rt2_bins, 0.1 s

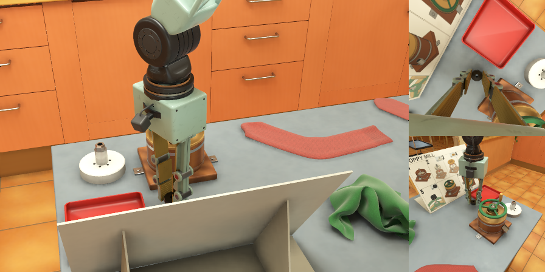R 690 465 51, 1 0 -100, 90 43 0, 34. Camera -110 643 706, 81 -25 -53, -29 -96 1

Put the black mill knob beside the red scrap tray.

0 127 129 127 116 122 128 223
